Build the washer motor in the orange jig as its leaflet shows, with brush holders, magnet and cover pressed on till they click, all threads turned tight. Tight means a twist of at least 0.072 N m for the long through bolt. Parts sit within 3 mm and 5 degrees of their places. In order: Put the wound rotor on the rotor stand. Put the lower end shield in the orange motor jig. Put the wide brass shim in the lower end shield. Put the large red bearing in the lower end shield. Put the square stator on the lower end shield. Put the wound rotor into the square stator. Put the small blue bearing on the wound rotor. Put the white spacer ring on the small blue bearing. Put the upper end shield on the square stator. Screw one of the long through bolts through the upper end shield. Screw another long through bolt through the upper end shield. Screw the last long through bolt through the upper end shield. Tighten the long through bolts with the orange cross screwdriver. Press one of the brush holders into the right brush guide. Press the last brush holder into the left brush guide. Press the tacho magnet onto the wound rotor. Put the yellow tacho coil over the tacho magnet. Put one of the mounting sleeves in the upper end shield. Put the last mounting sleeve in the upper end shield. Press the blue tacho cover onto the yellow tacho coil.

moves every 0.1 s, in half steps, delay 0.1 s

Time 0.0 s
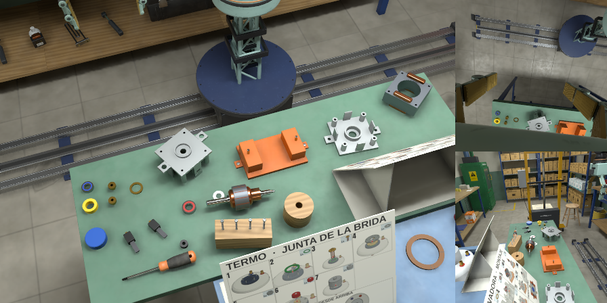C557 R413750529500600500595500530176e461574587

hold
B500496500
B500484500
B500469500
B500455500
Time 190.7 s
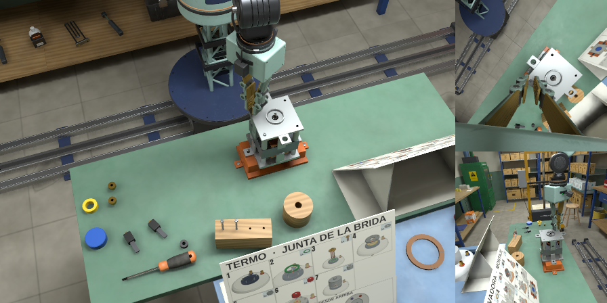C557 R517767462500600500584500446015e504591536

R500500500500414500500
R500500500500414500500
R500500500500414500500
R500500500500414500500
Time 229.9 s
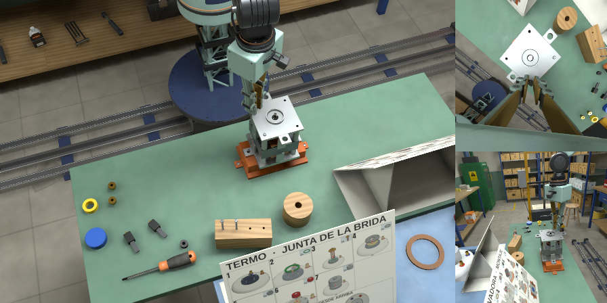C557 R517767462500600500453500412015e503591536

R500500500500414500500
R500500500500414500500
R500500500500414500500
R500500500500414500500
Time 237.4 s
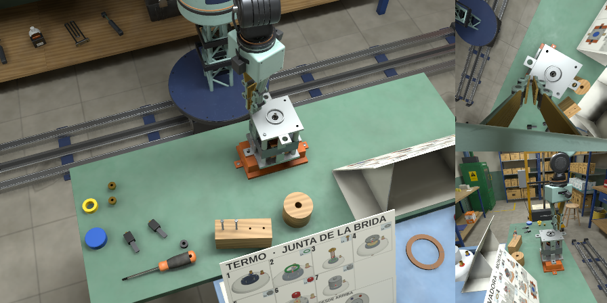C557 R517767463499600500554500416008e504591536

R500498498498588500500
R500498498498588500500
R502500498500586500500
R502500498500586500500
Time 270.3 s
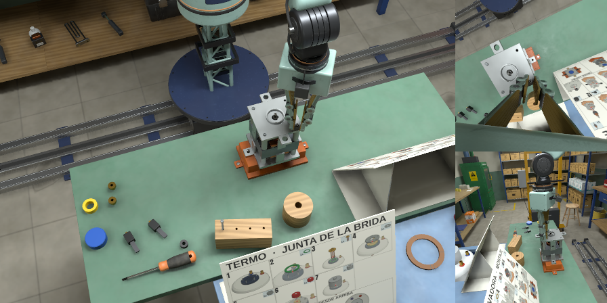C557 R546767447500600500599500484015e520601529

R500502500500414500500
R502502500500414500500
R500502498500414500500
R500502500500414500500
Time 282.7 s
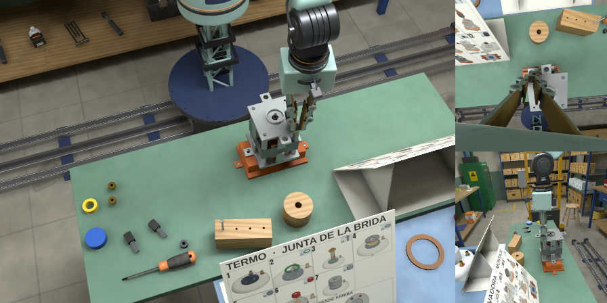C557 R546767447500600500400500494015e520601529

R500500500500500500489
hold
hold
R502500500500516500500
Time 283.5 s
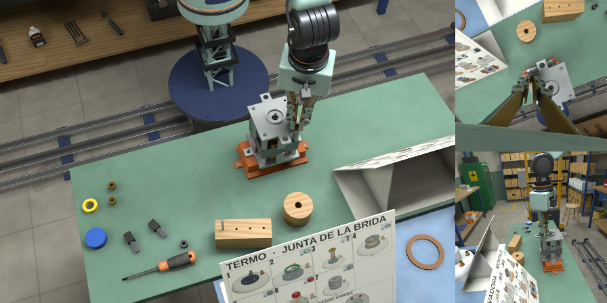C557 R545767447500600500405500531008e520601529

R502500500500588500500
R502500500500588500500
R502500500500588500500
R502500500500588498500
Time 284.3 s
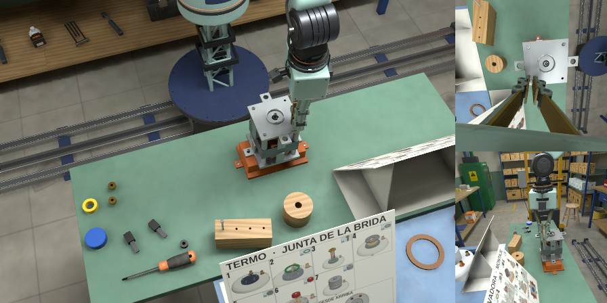C557 R545767448500600500499500600008e520601529

R502500498500588498500
R502500498500588500500
R502500498500588500500
R504500498500586500500
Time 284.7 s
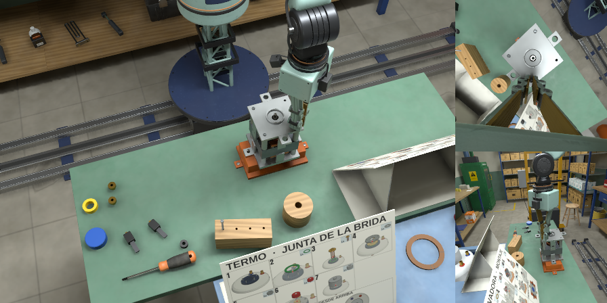C557 R545767448500600500558500582008e520601529

R502500498498586498500
R502500498498588498500
R502500498500588498500
R502500498502588500500
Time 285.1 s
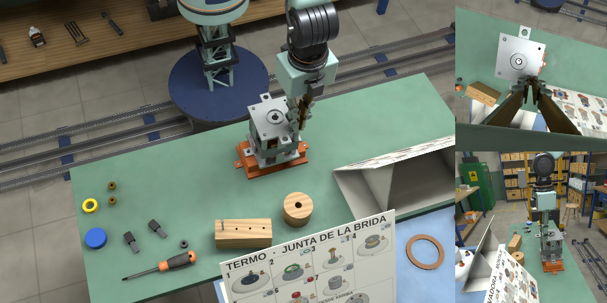C557 R545767448500600500597500525008e520601529

R502500498500586500500
R502500498498586500500
R502500498498586500500
R502500498500588498500
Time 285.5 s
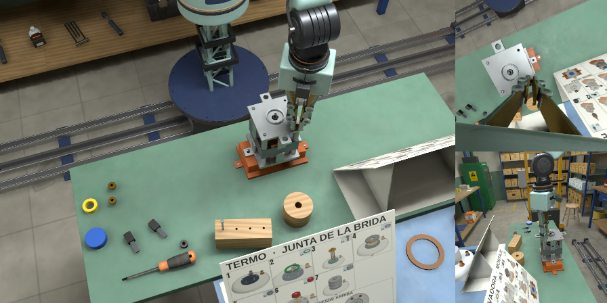C557 R545767448499600500593501464008e520601529

R502500498500588498500
R502500498500586500500
R502500498498586500500
R502500498498588500500
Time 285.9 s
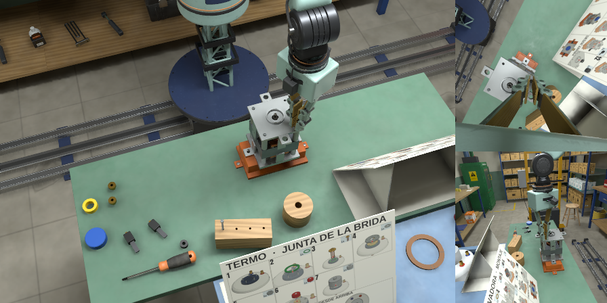C557 R545767448499600500555501416008e520601529

R500500498498588498500
R500500498500588498500
R500500498500586498500
R502500498500586500500
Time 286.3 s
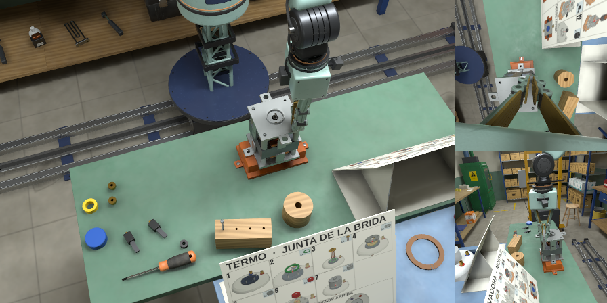C557 R545767448500600500495500400008e520601529

R502500498500586500500
R502500500500586500500
R500500500500586498500
R500500500500586500500
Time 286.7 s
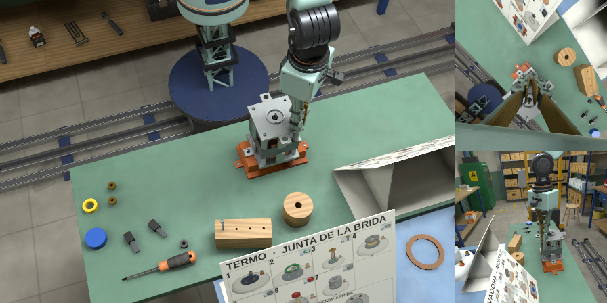C557 R545767447500600500438500422008e520601529

R500500500500582500500
R502500500500556500500
hold
hold
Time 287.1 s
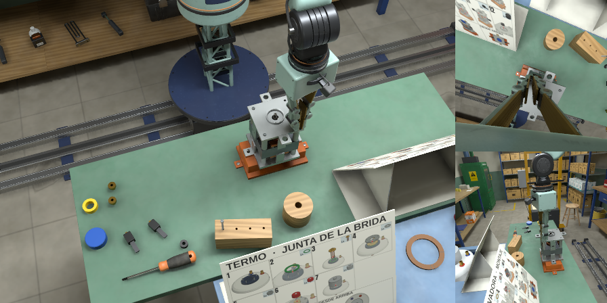C557 R545767447500600500412500453008e520601529

hold
R500500500500500500510
R500500500500500500507
hold
hold
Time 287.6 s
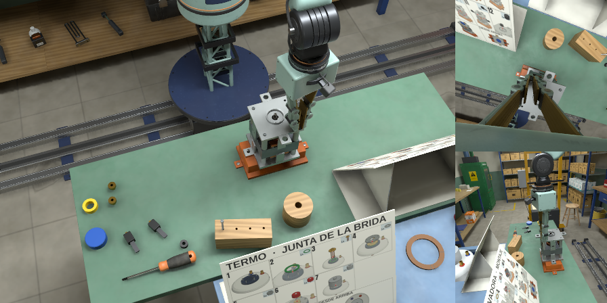C557 R546767448500600500412500453016e520601529

R500502500500482500500
R500502500500450500500
R502502500500424500500
R500502500500414500500
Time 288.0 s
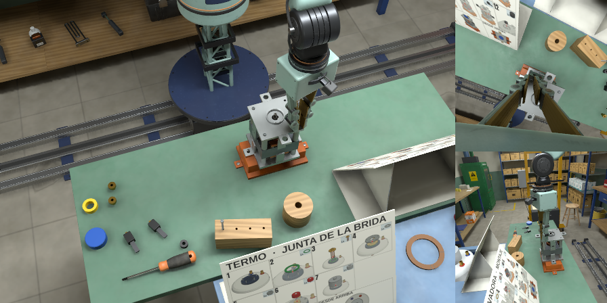C557 R545767447500600500420500440015e520601529

R500502500500412500500
R498502500500414500500
R500502500500414500500
R500502500500414500500
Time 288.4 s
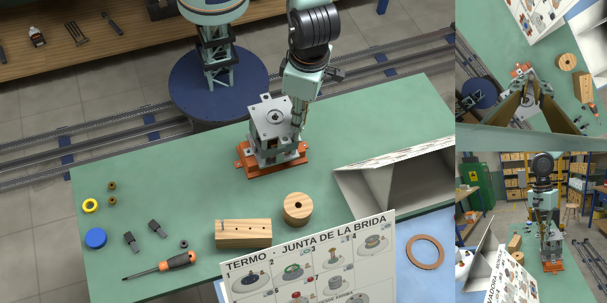C557 R546767447500600500469500405015e520601529

R500502500500412500500
R498502500500414500500
R498502500500414500500
R500502500500414500500
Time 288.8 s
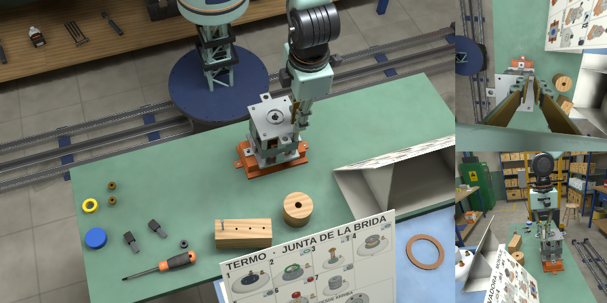C557 R546767448500600500538500408015e520601529

R500502500500414500500
R500502500500414500500
R500502500500414500500
R500502500500414500500
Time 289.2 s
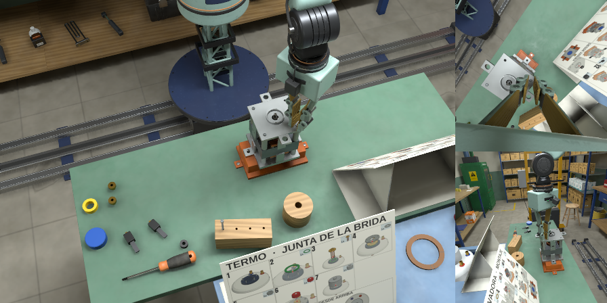C557 R545767447500600500585500447015e520601529

R500502500500414500500
R500502498500414500500
R500502498500412500500
R500502500500414500500
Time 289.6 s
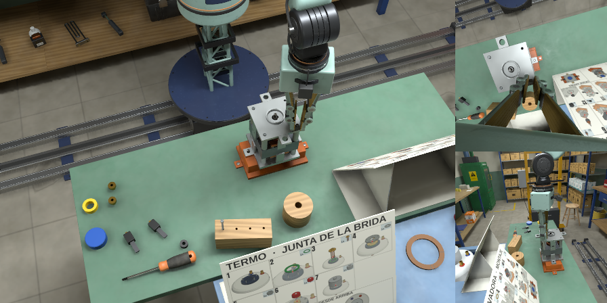C557 R545767447500600500600500499015e520601529

R502502500500414500500
R502502500500414500500
R500502500500414500500
R500502500500414500500
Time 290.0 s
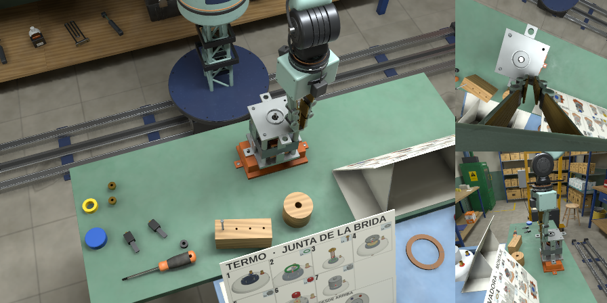C557 R546767447500600500582500558015e520601529

R500502500500414500500
R500502500500414500500
R498502500500412500500
R498502500500412500500
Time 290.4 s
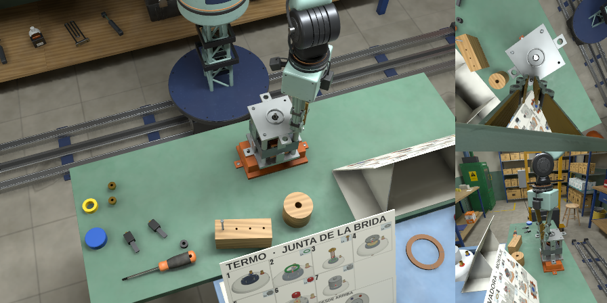C557 R546767447500600500533500594015e520601529

R500502500500414500500
R502502500500414500500
R502502500500414500500
R500502500500414500500
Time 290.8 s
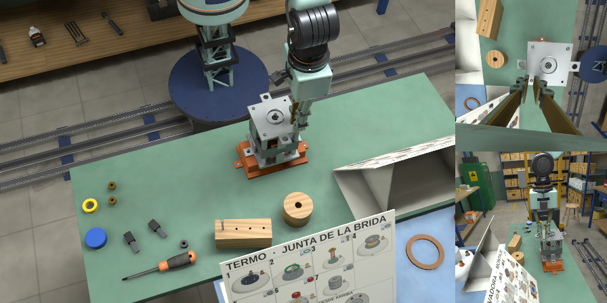C557 R545767447500600500471500596015e520601529

R500502500500414500500
R500502502500414500500
R500502500500414500500
R500502500500414500500
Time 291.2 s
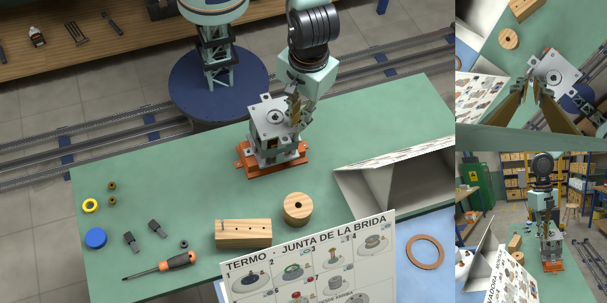C557 R546767447500600500421500561015e520601529

R500502500500412500500
R500502500500416500500
R500502500500444500500
hold
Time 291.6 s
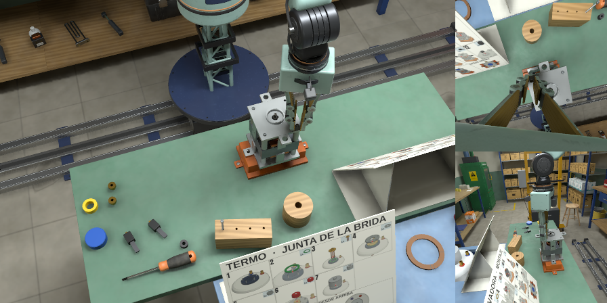C557 R546767447500600500400500498015e520601529

hold
hold
R500502500500500500493
R500502500500500500493
R500502500500502500493
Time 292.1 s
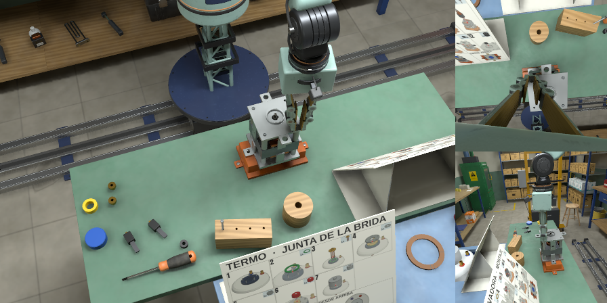C557 R546767447500600500400500493015e520601529

R500500500500502500490
hold
hold
hold
